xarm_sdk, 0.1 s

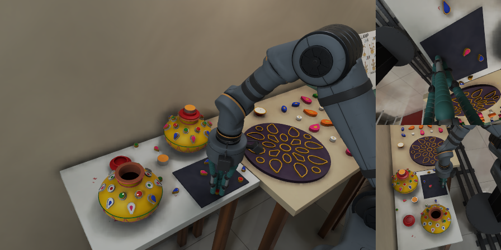R 458 -79 784, 0 -1 -100, 97 26 0, 14. Base. Camera 69 353 1426, 64 -49 -59, -56 -82 7
arm.set_servo_cartesian([458.1, -78.7, 784.5, 179.9, 0.4, 104.9])
arm.set_gripper_position(95)
base.move(0.0, 0.0, 0.0)

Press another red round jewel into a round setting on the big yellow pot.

arm.set_servo_cartesian([458.9, -77.4, 787.0, 179.8, 0.2, 104.6])
arm.set_gripper_position(0)
base.move(0.0, 0.1, 0.0)
